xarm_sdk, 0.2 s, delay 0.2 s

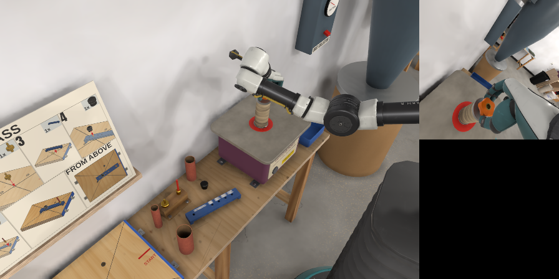R 606 -248 339, 0 1 -100, -19 -98 -1, 35, tips 15 20 125, 24 70 126, 7 70 126, -10 40 66, -21 39 59. Base. Camera 242 673 1099, 39 -58 -72, -84 -54 -2
arm.set_servo_cartesian([606.2, -247.7, 338.6, -179.5, -0.1, -10.9])
arm.set_gripper_position(313)
arm.move_thumb(15.1, 19.7, 124.6)
arm.move_index(24.2, 70.1, 126.0)
arm.move_middle(6.7, 70.1, 125.9)
arm.move_ring(-9.9, 40.1, 65.8)
arm.move_little(-21.1, 39.5, 59.2)
base.move(0.0, 0.0, 0.0)

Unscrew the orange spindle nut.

arm.set_servo_cartesian([606.4, -246.6, 338.0, -179.6, -0.4, 18.2])
arm.set_gripper_position(161)
arm.move_thumb(17.4, 54.4, 113.0)
arm.move_index(22.0, 52.5, 120.3)
arm.move_middle(6.1, 54.7, 118.9)
arm.move_ring(-9.8, 40.1, 60.5)
arm.move_little(-20.3, 40.5, 55.0)
base.move(0.1, 0.0, 0.0)
